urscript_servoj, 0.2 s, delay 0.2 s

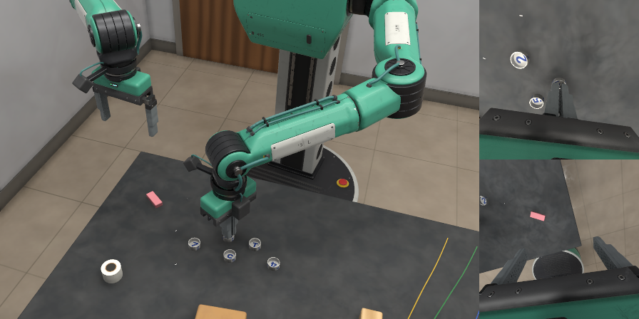R joints 96 26 -86 75 -87 98 -130, 693 -137 987, 0 0 -100, 0 -100 0, 110. L joints 88 19 -97 61 91 -82 -67, 744 126 826, 0 0 -100, -94 34 0, 3. Torso joints 543. Camera 1351 430 1630, -68 -32 -67, -43 90 1
servoj([1.6783, 0.4461, -1.4926, 1.3127, -1.5112, 1.7144, -2.2678]) # right
rq_move(0) # right
servoj([1.5306, 0.3262, -1.6847, 1.0721, 1.5889, -1.4378, -1.1693]) # left
rq_move(249) # left
set_torso([0.543])

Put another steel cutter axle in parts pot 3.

servoj([1.5301, 0.3322, -1.6810, 1.0784, 1.5902, -1.4331, -1.1694]) # left
rq_move(214) # left
